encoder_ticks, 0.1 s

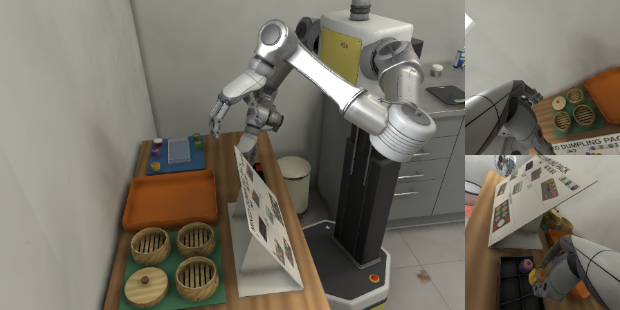R joints 16 35 -59 125 8 -71 41, 459 -69 925, 1 1 -100, 84 54 2, 19, tips 15 27 134, 17 75 135, 7 48 68, -11 47 60. L joints 62 64 -35 124 64 -98 63, 624 257 1329, 0 0 -100, -100 0 0, 104, tips 9 10 133, 25 -112 135, 7 -113 135, -11 -113 131. Torso joints 891. Base. Camera 921 1012 1769, -29 -79 -55, -92 38 -6
2234,2443,1379,3475,2135,1245,2511,19,15,27,134,17,75,135,7,48,68,-11,47,60,2759,2779,1655,3462,2779,936,2765,104,9,10,133,25,-112,135,7,-113,135,-11,-113,131,891,0,0,2048

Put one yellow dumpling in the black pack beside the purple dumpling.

2220,2439,1375,3449,2122,1274,2507,4,15,37,132,18,65,133,7,48,68,-11,47,60,2759,2780,1655,3463,2779,936,2765,104,9,10,133,25,-112,135,7,-113,135,-11,-113,131,891,0,0,2048
